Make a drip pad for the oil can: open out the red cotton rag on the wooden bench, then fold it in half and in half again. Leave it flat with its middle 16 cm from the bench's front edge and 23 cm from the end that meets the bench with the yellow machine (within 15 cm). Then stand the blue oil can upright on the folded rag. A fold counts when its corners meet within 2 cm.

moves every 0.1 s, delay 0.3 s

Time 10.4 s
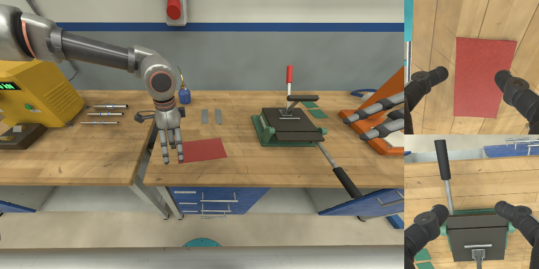C548 R600553300500600500400500499047t500467645i523603629m500531647r477603629e639504227 L469597333500600500482500598048t500533645i523397629m500468647r477397629e394511310 E500548

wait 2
R501501500500500501500
R503504500501499502500
R506507500501498504500
R507511501501497507500
R507514502502496508500
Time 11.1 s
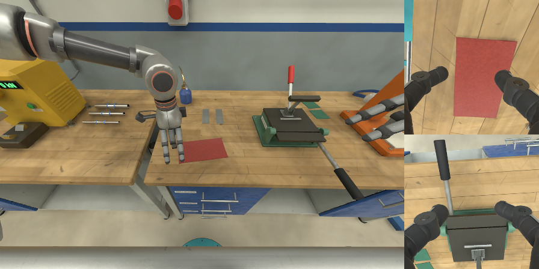C548 R601554300499600500400499499047t500467645i523603629m500531647r477603629e639504226 L470597333500600500483500599048t500533645i523397629m500468647r477397629e395511311 E500548

R506518504502495509500
R503522506503493511500
R499525509503490512500e517545508
R493527513503487512500e516548517
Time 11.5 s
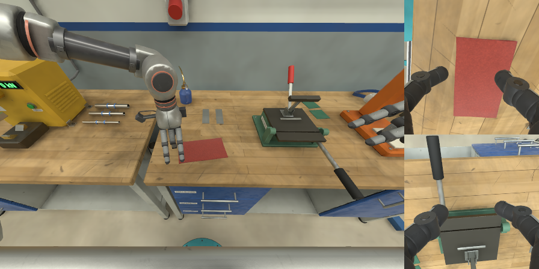C548 R603559301488599502401488494047t500467645i523603629m500531647r477603629e645514225 L469597333500600500483500599048t500533645i523397629m500468647r477397629e394511311 E500548

R486529517504484512500e513550525
R477528520504481511500e510550534
R468526523505479510500e506545543
R461524525505476508500e501542550
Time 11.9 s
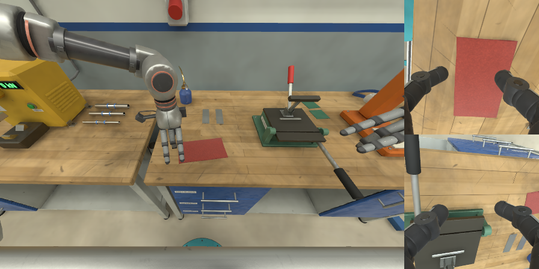C548 R601570305469595503407471476047t500467645i523603629m500531647r477603629e652533229 L469597333500600500483500599048t500533645i523397629m500468647r477397629e394511311 E500548

R455520524506474506500e494533557 Le500498500
R451516523507473503500e489520559
R452509523508473500500e485507559
R454504521509473498500e481497557
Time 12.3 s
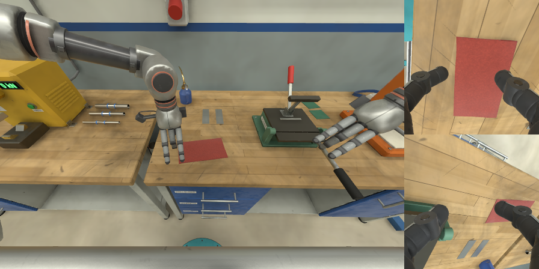C548 R586582315456590496426461445047t500467645i523603629m500531647r477603629e654555247 L469598333500600500483500599048t500533645i523397629m500468647r477397629e394511311 E500548

R457501519510473496500e479490552
R460500516510474494500e477483548
R465500514509476492500e475476542
R470499512509478491500e475471536
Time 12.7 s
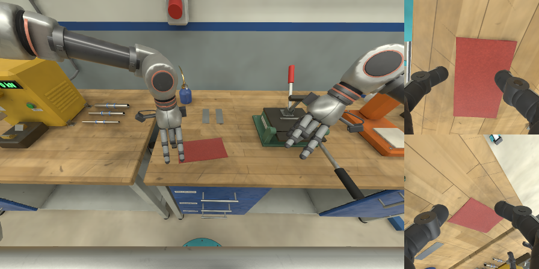C548 R565585324460591489456470415047t500467645i523603629m500531647r477603629e647558273 L470597333499600500483500599048t500533645i523397629m500468647r477397629e395511310 E500548

R475497510509480490500e473467531
R480497509508483489500e475467525
R485498508507485489500e476470520
R489497508506487490500e479472515
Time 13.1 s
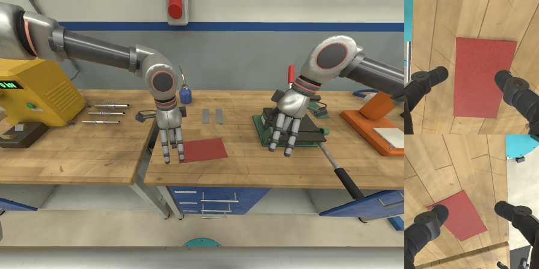C548 R551585330476596490488487402047t500467645i523603629m500531647r477603629e636549293 L470597333500600500483500599048t500533645i523397629m500468647r477397629e395511310 E500548

R492497507505490492500e483475510
R495498505504492493500e486480507
R498498504503495495500e490486504
R499499503502497497500e494492502
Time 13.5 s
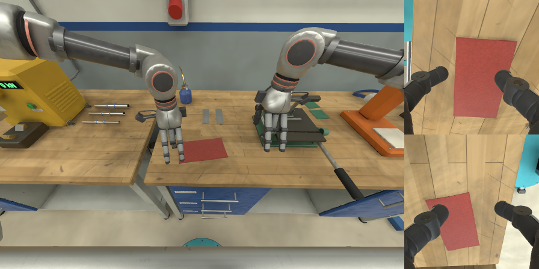C548 R545584334493600496509497400047t500467645i523603629m500531647r477603629e625535302 L470597333500600500483500599048t500533645i523397629m500468647r477397629e395511311 E500548

hold
hold
hold
R484510501 L503503500
